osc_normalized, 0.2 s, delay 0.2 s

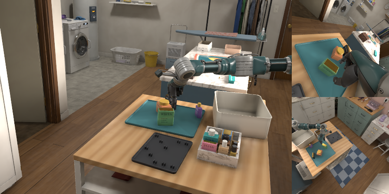R 404 -699 128, -2 -1 -100, -73 -68 2, 33, tips 15 14 124, 15 80 125, 6 44 74, -10 41 66, -21 39 60. Base. Camera 1447 -127 618, -77 -53 -37, -58 81 4

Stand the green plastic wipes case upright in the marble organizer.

[-0.005, -0.017, -0.019, 0.002, -0.003, -0.013, 0.32, 0.000, 0.000, 0.000, 0.000, 0.000, 0.000, 0.000, 0.000, 0.000, 0.000, 0.000, 0.000, 0.000, 0.000, 0.000, 0.000, 0.000, 0.000]
